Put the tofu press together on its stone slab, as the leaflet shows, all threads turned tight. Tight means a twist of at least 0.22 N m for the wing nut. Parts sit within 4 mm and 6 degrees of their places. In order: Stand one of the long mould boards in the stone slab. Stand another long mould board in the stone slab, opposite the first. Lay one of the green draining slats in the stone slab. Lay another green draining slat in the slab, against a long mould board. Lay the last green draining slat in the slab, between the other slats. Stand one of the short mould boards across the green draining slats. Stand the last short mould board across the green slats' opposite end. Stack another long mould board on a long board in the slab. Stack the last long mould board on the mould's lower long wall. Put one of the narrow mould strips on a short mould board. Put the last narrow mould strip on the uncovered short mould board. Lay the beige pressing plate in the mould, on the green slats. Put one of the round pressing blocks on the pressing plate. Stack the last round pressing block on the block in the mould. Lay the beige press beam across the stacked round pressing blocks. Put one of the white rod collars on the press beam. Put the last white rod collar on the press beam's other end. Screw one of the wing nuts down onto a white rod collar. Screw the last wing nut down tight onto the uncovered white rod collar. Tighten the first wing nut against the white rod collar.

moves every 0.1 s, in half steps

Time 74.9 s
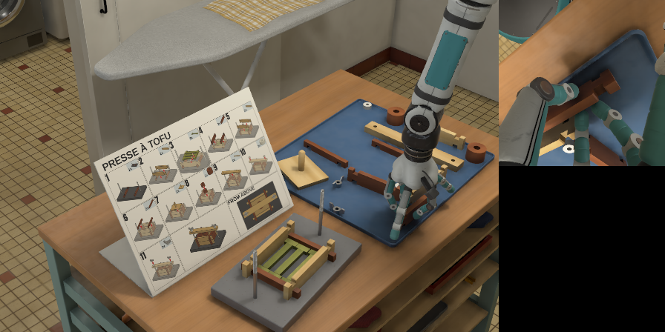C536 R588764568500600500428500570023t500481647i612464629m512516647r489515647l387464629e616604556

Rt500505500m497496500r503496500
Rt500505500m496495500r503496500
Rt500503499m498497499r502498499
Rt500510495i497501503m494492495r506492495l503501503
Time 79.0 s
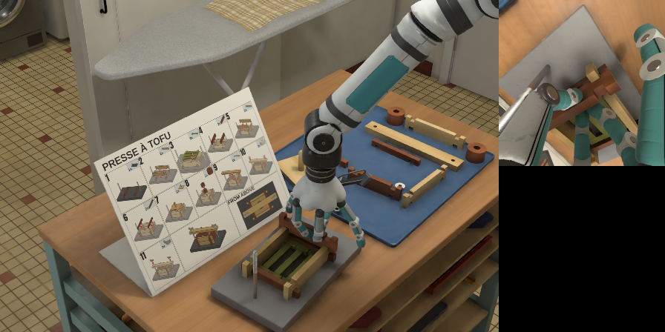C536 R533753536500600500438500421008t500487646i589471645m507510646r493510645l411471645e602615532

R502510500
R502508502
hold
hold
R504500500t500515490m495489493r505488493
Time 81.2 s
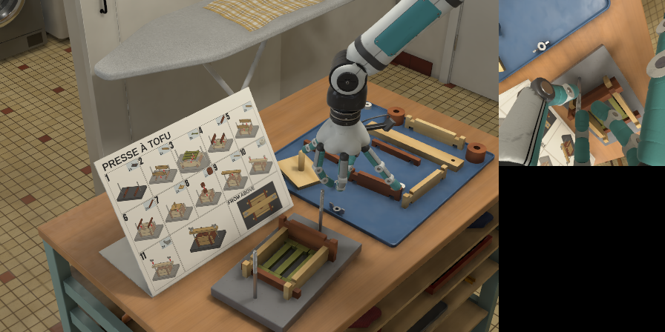C536 R546731553500600500438500421023t500481647i611464631m511516646r489516646l390465632e618596539

R573530591i502499498
R573532591i504499496l496499496
R573532591i504499496
R573532591
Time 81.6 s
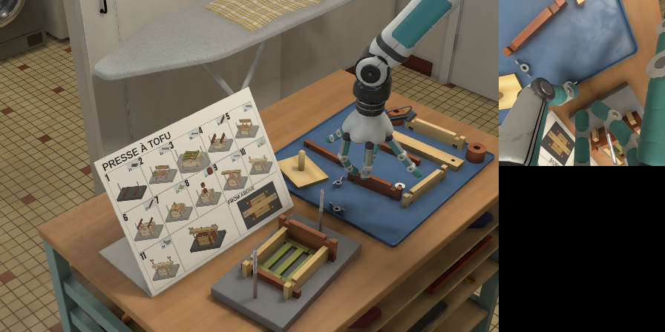C536 R562738574499600499439499421023t500481647i611464631m511516646r489516646l390464631e621595549

R571534588
R567542580i503499497
R558550570
R542558551502498500500
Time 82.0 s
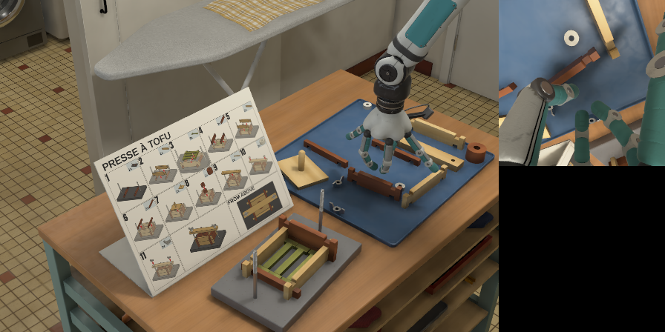C536 R575749590499600499439499421023t500481647i611464631m511516646r489516646l389464631e623599561

R525560531
R512552512
R506538504
R502518500
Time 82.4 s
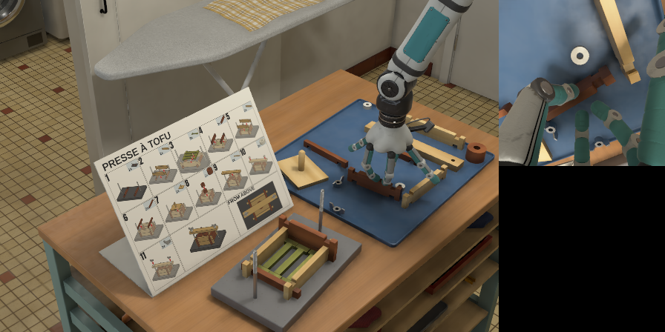C536 R578759593500600500440500420023t500481647i612464630m511516646r489516646l389464631e619606567

hold
hold
hold
R500508500
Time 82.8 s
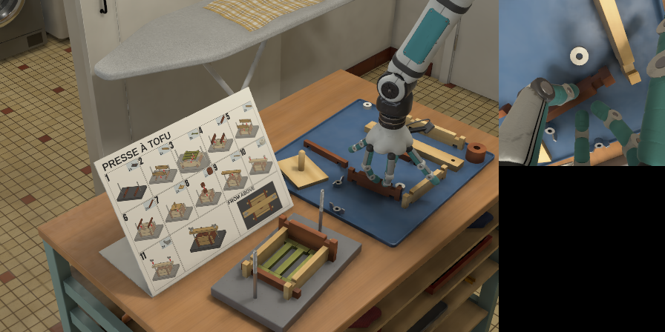C536 R577760593499600500440500420023t500481647i612464630m511516646r489516646l389464631e619607567

R500518500
R500522500
R502518500
R502510500
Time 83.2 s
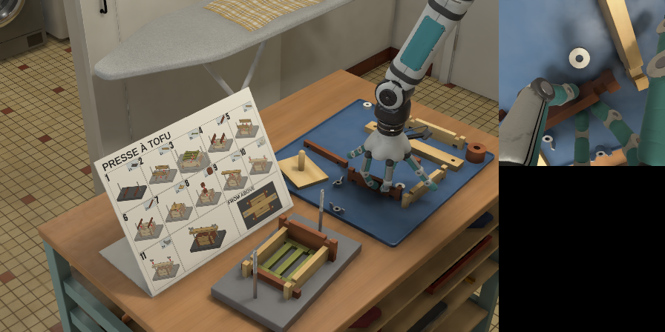C536 R577764593500600500440500420023t500481647i612464630m511516646r489516646l389464631e617610568

hold
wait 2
Rt500504500i501500499m498498500r501498500l498499498
Rt500505500m497496500r502497500
Rt500505500
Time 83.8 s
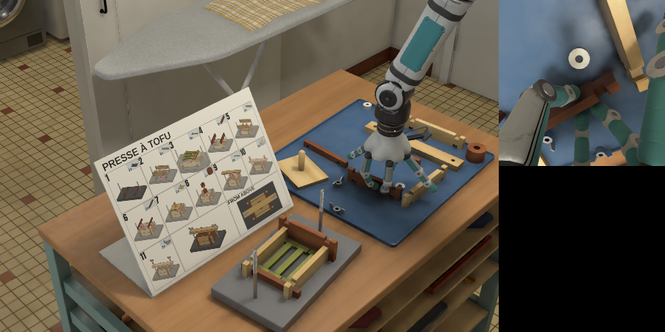C536 R577764593500600500439500420019t500484647i611464631m510515647r489515646l389464631e616611568

Rt500504500i502499498m497496500r502497500
Rt500503500m498497500r502497500l498499498
Rt500501500m499499500
Rt500509494i500500499m496494495r504495496l500500499
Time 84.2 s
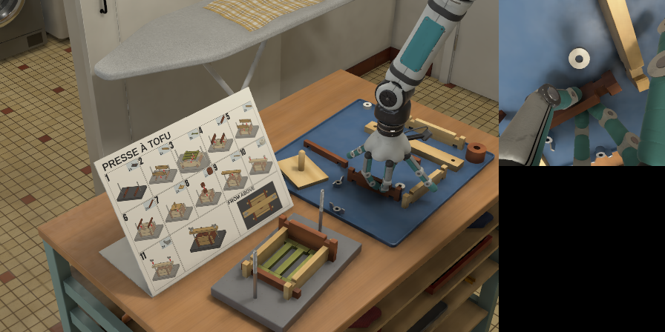C536 R577764593500600500439500420012t500486647i612464630m508512647r491512647l388464630e616611568

Rt500516489i497501503m492488491r507490492l503501503
R504486500t500517489i494502506m492487491r507489492l507502506
R504462500t500517489i493502505m492487491r507488492l507502505
R502432500t500520487i494502505m491484489r509486490l506502505
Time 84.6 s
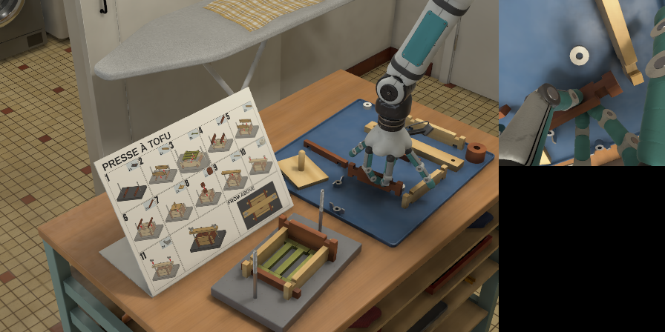C536 R577761593499600500439500420009t500488645i605466636m507511645r493511645l395466636e618608567

R502404500t500520486i494502504l506502504
R500386498498504498500i494502504l506502504
R496376494498510498500l504502503
R479388479500526500500i495502503r508486490l505502503
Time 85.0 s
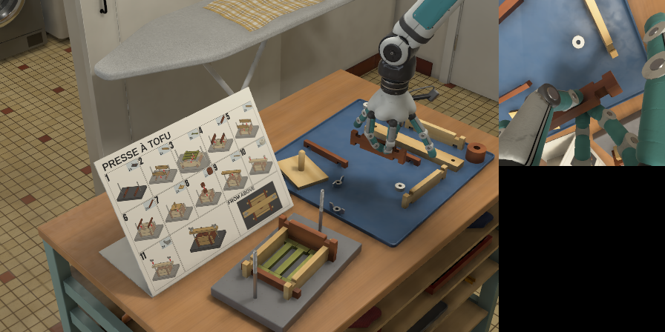C536 R576734592499600500434500424008t500489645i598468641m507511645r493511645l401468641e629593559

R457414457500552500500i495502503
R442448440500572498500
R436478434500580498500i496501502r508485490l503501501
R436496432498582500500
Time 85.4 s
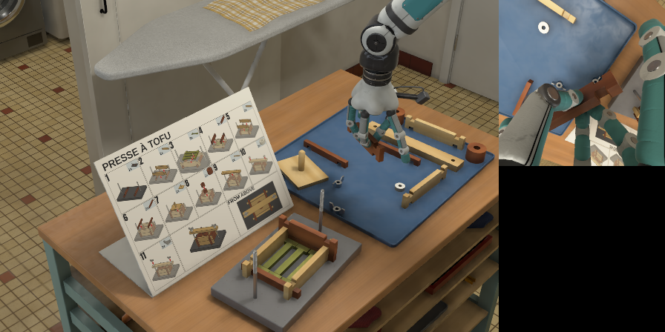C536 R562725578501600501405501470008t500489645i593470644m507511645r493511645l407470643e630589551

R436498432498582500500i497501501m491483489l503501501
R438498432500582500500l504501502
R438498432500584502500i497501501
R436500432500584502500
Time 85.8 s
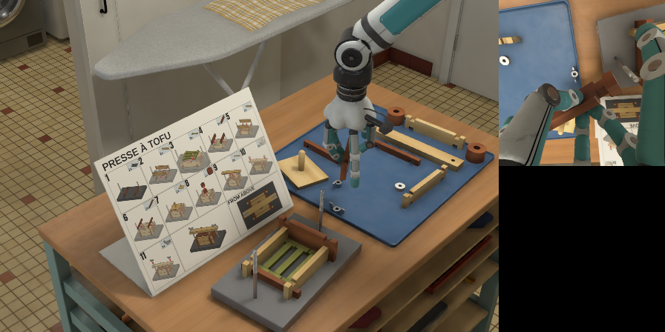C536 R548725563501600500405501533008t500489645i590471645m506511646r493511645l410471645e622593544

R436498432500582502500
R436498432500582502500t500519487m493484488r507486490
R438498434498582500500
R438500434498582500500
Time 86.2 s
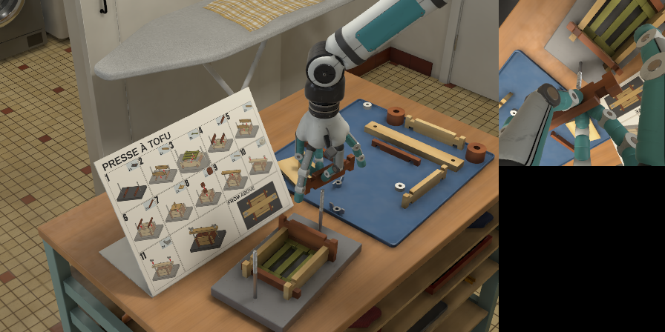C536 R533725548502600500443501582008t500489645i589471645m507511645r493511645l411471645e614600538

R438498432500584502500
R438498432502584502500t500520486m492483489r507485490
R438498432500582502500
R436500432500582502500
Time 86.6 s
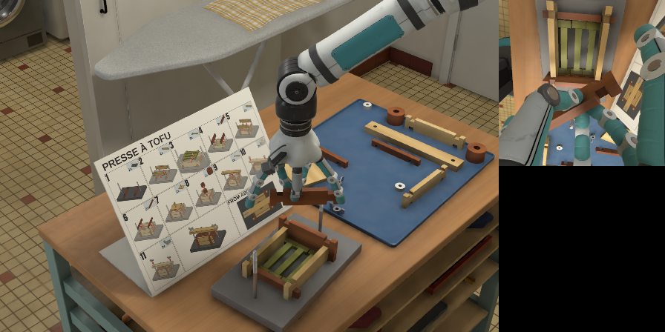C536 R518725532501600500503500600008t500489645i589471645m507511645r493511645l411471645e606609531

R436502432500582502500
R442522436500578502500
R450552444500568502500
R463576461500550500500
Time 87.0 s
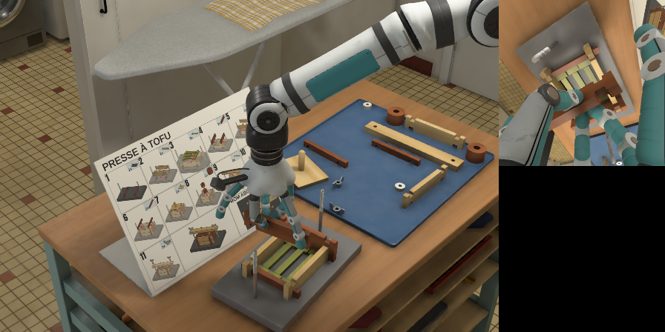C536 R505733519501600500555499584008t500489645i589471645m507511645r493511645l411471645e598624525

R483582481500526500500
R498572494500510502500
R504552500m493482488
R504532502
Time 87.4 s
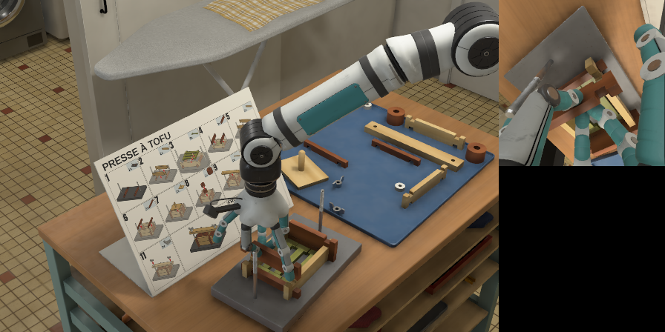C536 R503748517501600500562499579008t500489645i589471645m507510645r493511645l411471645e593636523

hold
hold
hold
R504498500
R504500498498498502500
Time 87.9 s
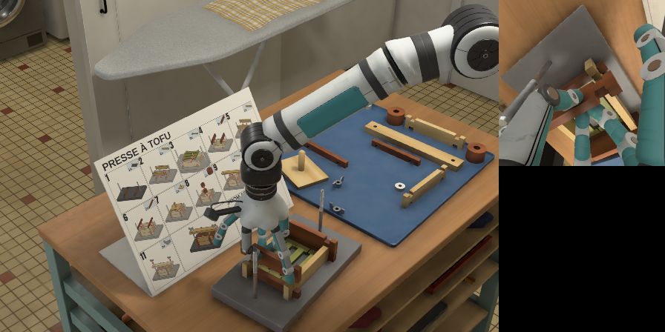C536 R503749518501600500561499579008t500489645i589471645m507510645r493511645l411471645e593637523

R504500496
R502502498498500500500r506484490
R504506500498500500500
R504508502
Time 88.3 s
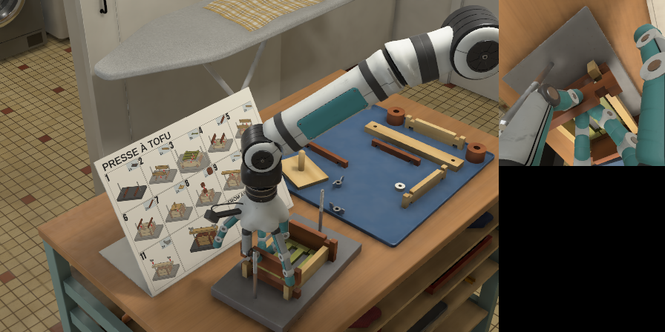C536 R503750517500600498561501579008t500488645i589471645m507510645r493510645l411471645e593638524

R504508500
R504510500
R504508500
R502508500
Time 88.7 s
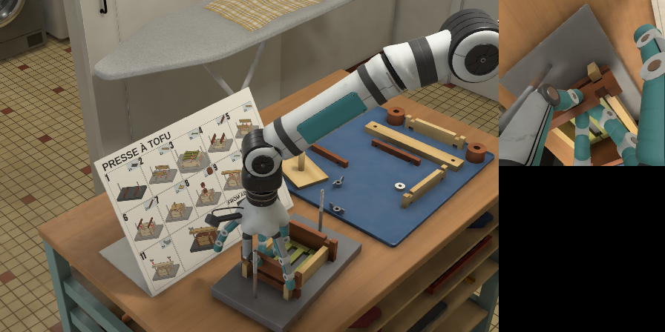C536 R504753517501600498561501579008t500488645i589471645m507510645r493510645l411471645e592639524

R502508500
R504508500
R504506500
R504502500
